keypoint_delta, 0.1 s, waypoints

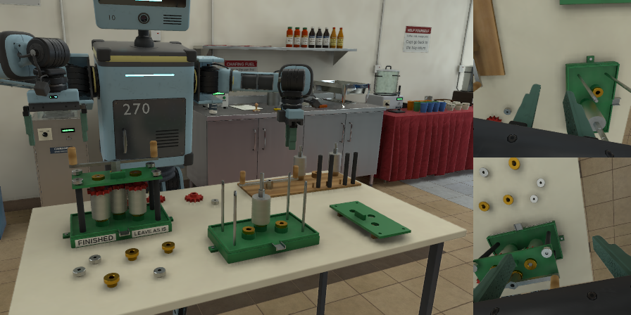R -445 214 930, 0 100 0, -92 1 -39, 110. L 180 287 1204, 1 100 0, 12 0 -99, 34. Base. Camera 540, 0 27 96, 100 -1 0

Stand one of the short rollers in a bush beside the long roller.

R500500499499500503499501503 L529500546499500499499500499 B500500500
